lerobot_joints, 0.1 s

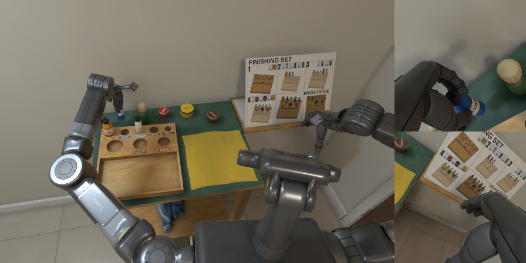R joints 6 126 33 125 105 -64 54, 422 -257 224, 0 0 -100, 100 0 0, 96, tips 15 -12 123, 21 106 124, 4 106 125, -13 107 122, -28 104 102. L joints 104 50 -78 60 75 -67 15, 691 424 108, 1 0 -100, -100 -8 -1, 25, tips 15 -25 124, 24 -64 126, 6 -66 125, -10 -41 57, -22 -41 52. Torso joints 167. Base. Camera -89 177 842, 66 -7 -75, -6 -100 5
{"right_j1.pos": 6.0, "right_j2.pos": 126.2, "right_j3.pos": 32.8, "right_j4.pos": 124.8, "right_j5.pos": 104.9, "right_j6.pos": -63.7, "right_j7.pos": 53.8, "right_grip.pos": 100, "right_thumb_x.pos": 15.0, "right_thumb_y.pos": -12.0, "right_thumb_z.pos": 123.1, "right_index_x.pos": 21.1, "right_index_y.pos": 105.6, "right_index_z.pos": 124.2, "right_middle_x.pos": 4.0, "right_middle_y.pos": 106.3, "right_middle_z.pos": 125.3, "right_ring_x.pos": -12.5, "right_ring_y.pos": 106.7, "right_ring_z.pos": 121.6, "right_little_x.pos": -28.1, "right_little_y.pos": 104.4, "right_little_z.pos": 102.2, "left_j1.pos": 104.3, "left_j2.pos": 49.7, "left_j3.pos": -78.2, "left_j4.pos": 59.9, "left_j5.pos": 75.2, "left_j6.pos": -67.4, "left_j7.pos": 15.1, "left_grip.pos": 26, "left_thumb_x.pos": 15.0, "left_thumb_y.pos": -24.9, "left_thumb_z.pos": 124.1, "left_index_x.pos": 23.8, "left_index_y.pos": -64.0, "left_index_z.pos": 125.7, "left_middle_x.pos": 6.1, "left_middle_y.pos": -65.6, "left_middle_z.pos": 125.0, "left_ring_x.pos": -9.9, "left_ring_y.pos": -41.4, "left_ring_z.pos": 56.7, "left_little_x.pos": -21.7, "left_little_y.pos": -40.5, "left_little_z.pos": 51.9, "t1.pos": 167.4, "forward.pos": 0.0, "left.pos": 0.0, "turn_left.pos": 0.0}

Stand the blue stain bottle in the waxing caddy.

{"right_j1.pos": 5.9, "right_j2.pos": 126.3, "right_j3.pos": 32.8, "right_j4.pos": 124.8, "right_j5.pos": 104.8, "right_j6.pos": -63.6, "right_j7.pos": 53.8, "right_grip.pos": 100, "right_thumb_x.pos": 14.9, "right_thumb_y.pos": -12.0, "right_thumb_z.pos": 123.1, "right_index_x.pos": 21.1, "right_index_y.pos": 105.6, "right_index_z.pos": 124.3, "right_middle_x.pos": 3.9, "right_middle_y.pos": 106.3, "right_middle_z.pos": 125.3, "right_ring_x.pos": -12.6, "right_ring_y.pos": 106.7, "right_ring_z.pos": 121.6, "right_little_x.pos": -28.2, "right_little_y.pos": 104.3, "right_little_z.pos": 102.2, "left_j1.pos": 102.7, "left_j2.pos": 57.8, "left_j3.pos": -75.9, "left_j4.pos": 73.7, "left_j5.pos": 78.7, "left_j6.pos": -69.0, "left_j7.pos": 12.6, "left_grip.pos": 10, "left_thumb_x.pos": 17.0, "left_thumb_y.pos": -44.4, "left_thumb_z.pos": 119.1, "left_index_x.pos": 22.3, "left_index_y.pos": -53.6, "left_index_z.pos": 122.6, "left_middle_x.pos": 5.9, "left_middle_y.pos": -57.1, "left_middle_z.pos": 122.0, "left_ring_x.pos": -9.9, "left_ring_y.pos": -42.9, "left_ring_z.pos": 55.8, "left_little_x.pos": -21.5, "left_little_y.pos": -40.9, "left_little_z.pos": 51.7, "t1.pos": 167.3, "forward.pos": -0.3, "left.pos": 0.2, "turn_left.pos": 0.0}
